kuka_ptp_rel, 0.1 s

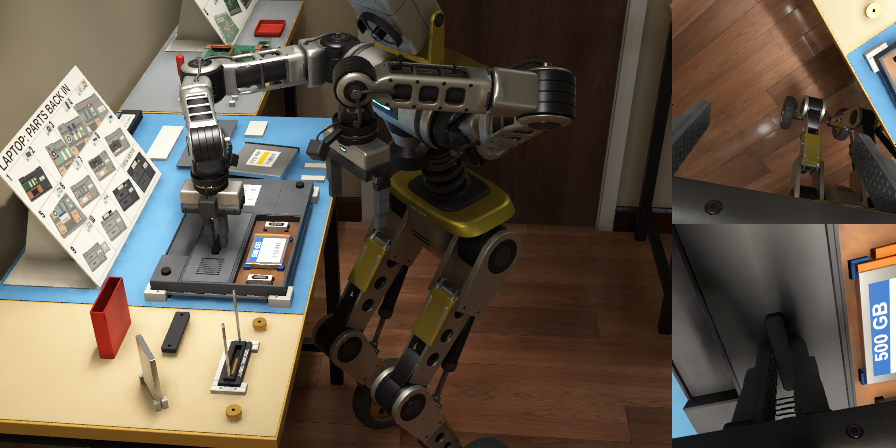R joints 90 19 -88 86 -90 92 19, 466 -40 53, 0 0 -100, -75 67 0, 13. L joints -20 130 41 99 129 -97 33, 379 302 271, 0 0 -100, 0 -100 0, 110. Torso joints 345. Base. Camera 1093 1319 1054, -46 -70 -55, -82 57 -3

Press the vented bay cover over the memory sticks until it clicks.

R: PTP_REL {A1 0.34, A2 0.07, A3 0.22, A4 0.10, A5 0.30, A6 0.35, A7 0.05}
R: GRIP(0.0)
